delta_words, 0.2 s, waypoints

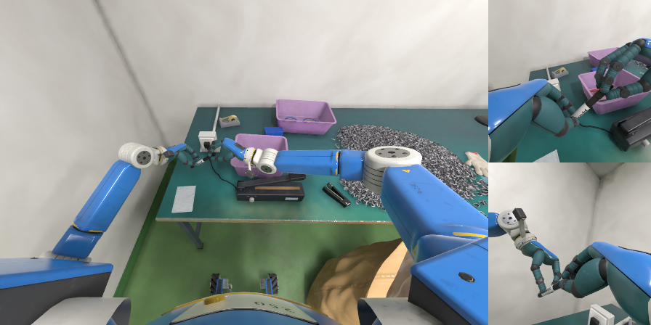R -124 460 438, -84 54 2, -43 -70 58, 3, tips 16 37 123, 21 53 124, 4 59 124. L -196 504 440, 57 82 0, 1 0 -100, 6, tips 15 -38 122, 19 -58 124, 5 -59 124. Base. Head 0 49. Camera 754, 0 75 66, 100 0 0

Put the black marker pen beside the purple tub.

R right 2 up 1 near 1 tipaway 0 close 3t500520492i499493497m501488494 L right 3 up 2 tipaway 0 close 6t506469484i501524487m500509496 B500500500
